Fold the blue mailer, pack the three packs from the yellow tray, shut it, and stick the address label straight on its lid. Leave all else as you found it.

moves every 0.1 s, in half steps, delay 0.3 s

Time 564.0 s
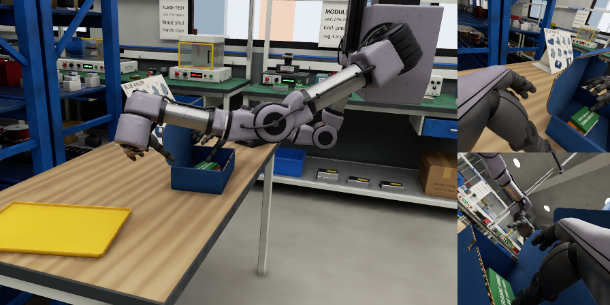C518 R484596562446557439477420445088t515498626i525601626m505601626r484601622l461597606e594587597 L454580506546565560573510432093t515507625i525399626m505399626r484399622l461402605e528548471

Rt501485496
Rt501483496
Rt501481495 L502500501
Rt502480495 L512500519
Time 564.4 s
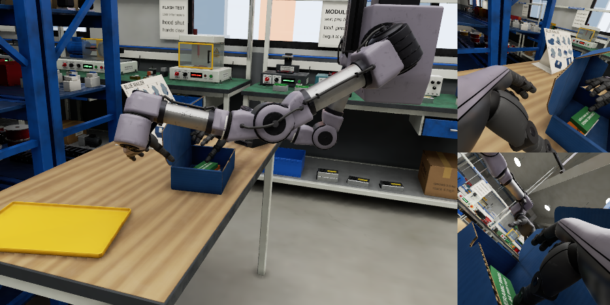C518 R484596562446558439477420445084t514502626i525601626m505601626r484601622l461597606e594587597 L454580506546565560573510432093t515507625i525399626m505399626r484399622l461402605e528548471

Rt502479494 L523500542
Rt501479494 L536502545
Rt501478493 L541500530
Rt501476493 L551498512
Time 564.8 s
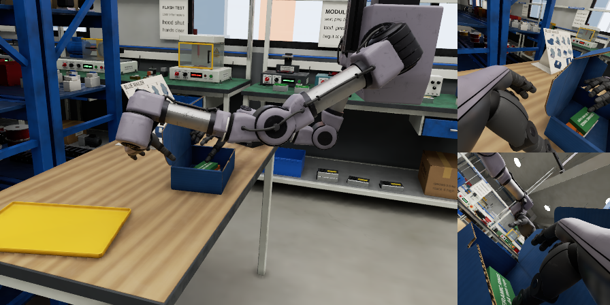C518 R484596562446558439477420445087t515499626i525601626m505601626r484601622l461597606e594587597 L456580509546566560573510432093t515507625i525399626m505399626r484399622l461402605e529550472

Rt501476492 L562496503501498498500
Rt501475492 L558498505505490491500
Rt501475491 L550500514509480485500
Rt501474491 L542500523511472481500
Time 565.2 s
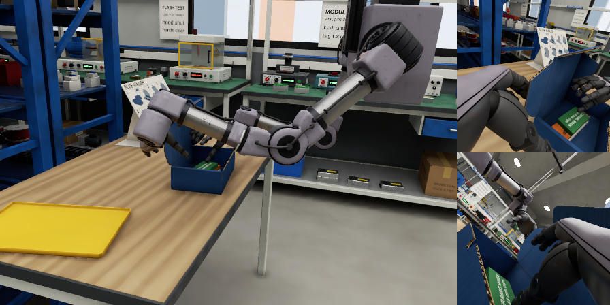C518 R484596562446557439477420445088t515498625i525601626m505601626r484601622l461597606e593587597 L465580515546566560573510433093t515507625i525399626m505399626r484399622l461402605e538562473

L541500530513470480500i500502500
Rt501474491 L537500535511470478500
L535500538510472480500i500504501
Rl500502499 L529502544513472482500i499506502
